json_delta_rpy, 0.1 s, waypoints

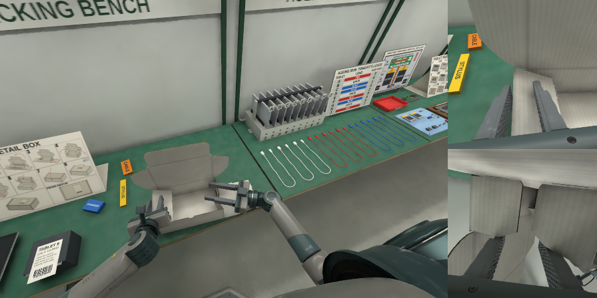R 533 -113 90, 51 86 0, -86 51 1, 55. L 563 108 89, 86 -8 -51, -3 -99 11, 35. Base. Camera 116 -32 774, 66 -23 -71, -34 -94 -1

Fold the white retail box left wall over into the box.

{"right": {"position": {"x": 5.1, "y": 2.4, "z": -2.0}, "rotation": {"roll": -0.1, "pitch": 0.0, "yaw": 0.4}, "grip": 0.44}, "left": {"position": {"x": 5.1, "y": 2.4, "z": -4.0}, "rotation": {"roll": -1.0, "pitch": 1.4, "yaw": 0.0}, "grip": 0.24}, "base": {"forward": 0.3, "left": 0.3, "turn_left": 0.0}}
